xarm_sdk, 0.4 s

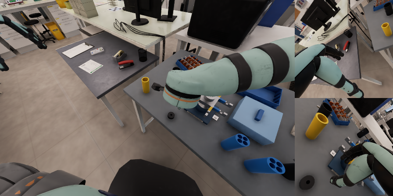R 423 -42 104, 0 -1 -100, 87 -50 0, 45, tips 13 11 105, 18 68 106, 3 69 105. L 320 389 323, 0 0 -100, -100 0 0, 81, tips 13 10 103, 18 -89 104, 3 -90 105. Base. Camera 177 24 440, 56 20 -80, 26 -96 -5
right.set_servo_cartesian([423.2, -42.1, 103.9, 179.8, 0.3, 60.1])
right.set_gripper_position(471)
right.move_thumb(12.7, 11.5, 104.8)
right.move_index(17.9, 68.4, 105.6)
right.move_middle(3.3, 69.0, 105.4)
left.set_servo_cartesian([319.8, 389.2, 323.3, 179.9, -0.1, -90.0])
left.set_gripper_position(850)
left.move_thumb(12.7, 10.3, 103.3)
left.move_index(17.8, -89.0, 104.3)
left.move_middle(3.4, -89.5, 105.2)
base.move(0.0, 0.0, 0.0)

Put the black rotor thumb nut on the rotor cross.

right.set_servo_cartesian([404.9, -8.7, 54.6, 180.1, 0.2, 62.5])
right.set_gripper_position(509)
right.move_thumb(12.7, 8.6, 104.8)
right.move_index(17.8, 70.0, 105.6)
right.move_middle(3.3, 70.0, 105.4)
left.set_servo_cartesian([319.6, 389.2, 323.3, 179.9, -0.1, -90.0])
base.move(0.0, 0.1, 0.0)
